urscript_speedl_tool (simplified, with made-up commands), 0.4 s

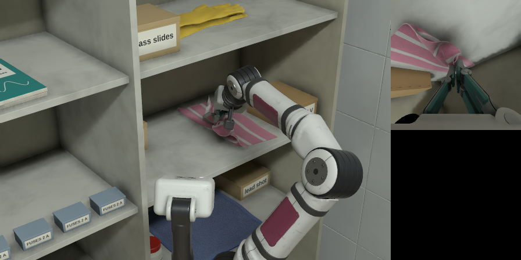R 62 753 1491, -22 69 69, -97 -24 -6, 2. Camera 1953, 0 48 88, 100 1 0

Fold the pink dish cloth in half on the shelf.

speedl(in_tool([-0.044, -0.183, -0.021, -0.29, 0.12, -0.57]), a=5)
rq_move(255)
